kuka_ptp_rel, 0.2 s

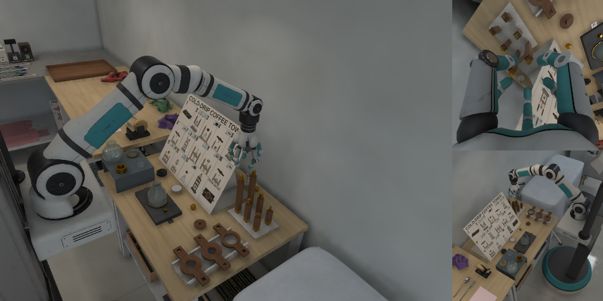R joints -1 47 72 0 61 -89, 722 8 311, 0 0 -100, 1 100 0, 63, tips 0 -39 147, 37 -12 147, 23 32 147, -23 32 147, -38 -13 147. Torso joints 763. Base. Camera 35 -762 1012, 51 67 -54, 82 -57 6

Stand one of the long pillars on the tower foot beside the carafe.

PTP_REL {A1 0.02, A2 -0.03, A3 0.10, A4 0.00, A5 -0.06, A6 -0.02}
GRIP(62.8)
SET_torso({t1 -18.2})
